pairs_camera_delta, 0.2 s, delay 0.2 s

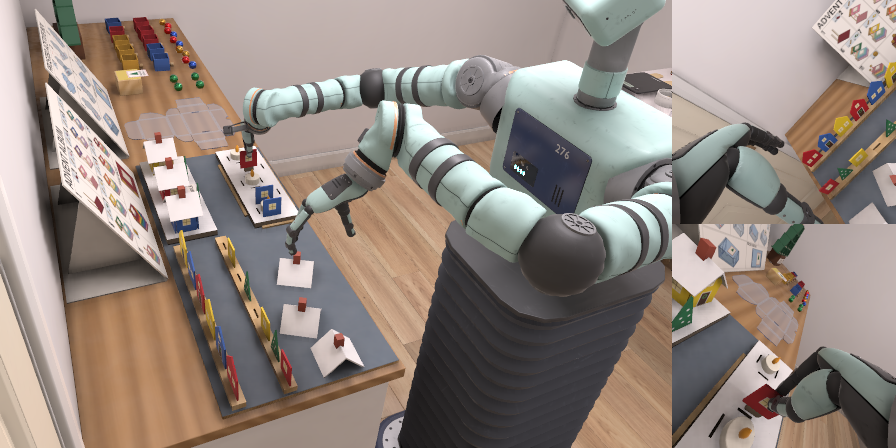R -214 -177 1458, -10 76 64, -29 -64 71, 0, tips 12 33 104, 14 44 106, 6 37 54. L -22 21 909, -8 79 60, 91 -20 37, 81, tips 13 10 103, 18 -89 104, 3 -90 105. Base. Camera 849, 8 -79 -60

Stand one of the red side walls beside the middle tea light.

R: position x=-1 y=+7 z=+5 rotation rx=+0.1 ry=-0.1 rz=+0.1 thumb thumb_x=+0 thumb_y=+9 thumb_z=-3 index index_x=+1 index_y=-9 index_z=-3 middle middle_x=+0 middle_y=+0 middle_z=+0 | L: position x=+0 y=+0 z=+0 | base forward=+0 left=+0 turn_left=+0.0
